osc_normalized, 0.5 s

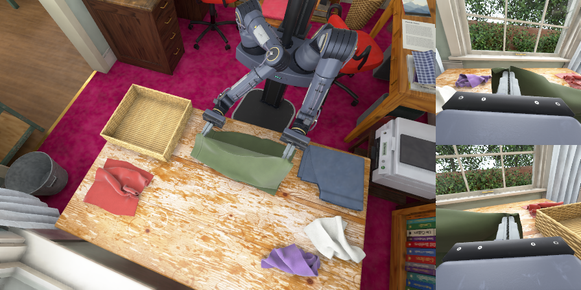R 675 -106 914, 100 -1 -4, -1 -100 0, 3. L 642 280 1011, 100 0 -3, 0 -100 -1, 2. Base. Camera 1032 231 1837, -33 -24 -91, -51 86 -4

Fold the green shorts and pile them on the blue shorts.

[-0.168, -0.003, -0.122, -0.006, 0.015, 0.013, 1.00, -0.300, 0.003, -0.301, -0.006, 0.018, 0.001, 1.00, 0.000, 0.000, 0.000]
